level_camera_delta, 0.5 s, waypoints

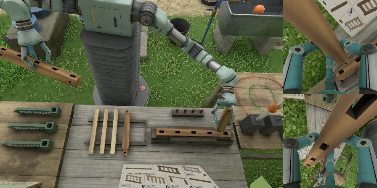R -438 678 554, 11 87 -48, 35 42 84, 44, tips 0 -36 147, 23 14 145, -22 14 145. L 439 876 358, -16 34 -92, -95 20 24, 39, tips 0 33 146, 19 -14 145, -21 -14 144. Base. Camera 1849, 2 86 51, 100 -3 0

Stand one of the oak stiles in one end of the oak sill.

R500499501500500500485t500518494i498489497m501488497 L572518500501476524485t500490497i497505498m505504498 B500500500
